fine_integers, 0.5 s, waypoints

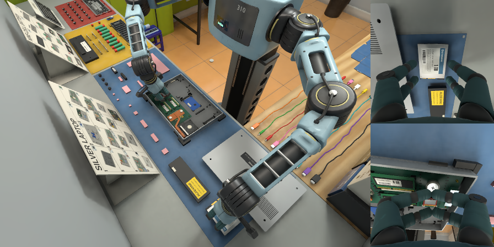R 414 -112 25, -24 -3 -97, 11 -99 0, 0, tips 19 -9 107, 19 7 106, -19 7 107, -19 -8 106. L 549 452 59, 0 0 -100, 100 -6 0, 57, tips 18 37 131, 19 -36 131, -19 -37 131, -19 36 131. Base. Camera 703 467 750, -33 -44 -84, -78 62 -2
41412,-11241,2512,31004,1720,-3875,0,1858,-865,10718,1857,656,10602,-1857,694,10674,-1857,-760,10634,54904,45237,5881,22798,21558,-6,5709,1845,3682,13126,1857,-3648,13100,-1857,-3653,13091,-1857,3628,13097,0,0,0

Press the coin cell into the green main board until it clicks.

41397,-11259,2202,31005,1718,-3870,448,1858,-1049,10941,1857,1034,10931,-1857,994,10874,-1857,-1015,10938,54916,45245,5851,22799,21558,-7,5704,1845,3643,13117,1857,-3682,13102,-1857,-3598,13088,-1857,3663,13099,0,-2,-1
